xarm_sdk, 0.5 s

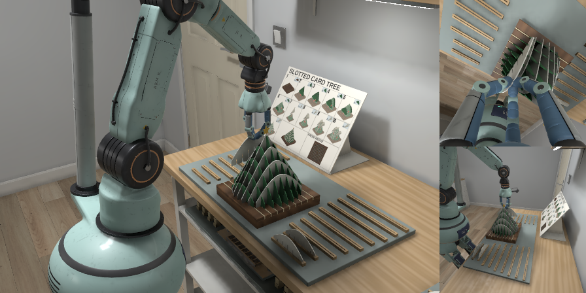R 400 118 214, 1 7 -100, 0 -100 -7, 0, tips 0 -9 146, 6 4 146, -6 4 146. Base. Camera -313 -957 797, 43 79 -43, 86 -50 -5
arm.set_servo_cartesian([400.1, 118.2, 214.1, -176.2, -0.4, 0.2])
arm.set_gripper_position(0)
arm.move_thumb(0.0, -9.3, 146.4)
arm.move_index(5.6, 4.2, 145.8)
arm.move_middle(-5.6, 4.1, 146.0)
base.move(0.0, 0.0, 0.0)

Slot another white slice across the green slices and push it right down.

arm.set_servo_cartesian([399.7, 118.4, 166.8, -176.2, -0.4, 0.2])
arm.move_thumb(0.0, -0.4, 141.6)
arm.move_index(-4.1, -2.1, 139.6)
arm.move_middle(3.9, -2.2, 139.9)
base.move(0.0, 0.2, 0.0)
